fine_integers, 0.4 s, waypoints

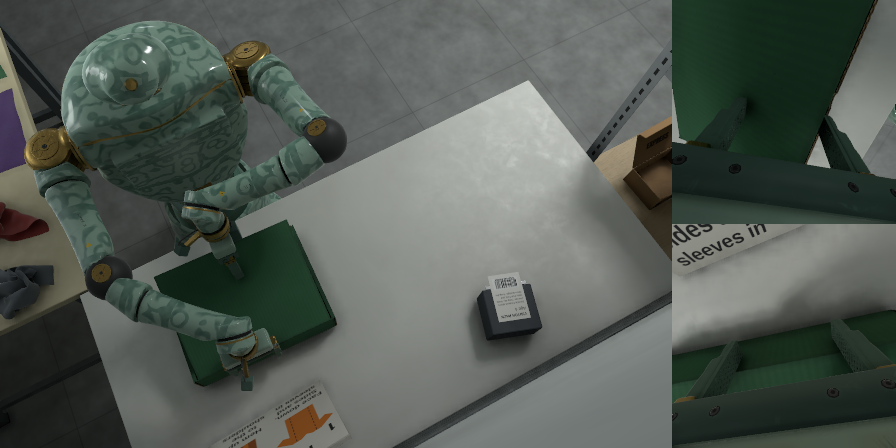R 652 -56 871, 12 -1 -99, -5 -100 0, 99. L 428 1 950, 27 -1 -96, -96 5 -27, 79. Base. Camera 938 78 2210, -35 13 -93, 46 89 -5
65231,-5586,87070,31280,-809,1916,9869,42752,52,94968,-20233,21313,-2830,7933,0,0,0

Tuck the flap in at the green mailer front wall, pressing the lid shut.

65257,-5571,87063,31292,-764,1916,9871,42305,59,93168,-19732,20775,-3598,7898,28,2,1
